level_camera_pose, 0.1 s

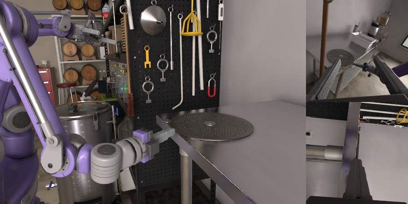R 46 241 603, 69 0 73, 0 -100 0, 0. L -191 -70 888, 71 19 -68, -58 -38 -72, 80. Camera 767, -1 23 97, 100 4 0
R512560401569500573500400500000 L452483472571519432442462428080

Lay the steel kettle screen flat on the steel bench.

R507557396569500573500400500040
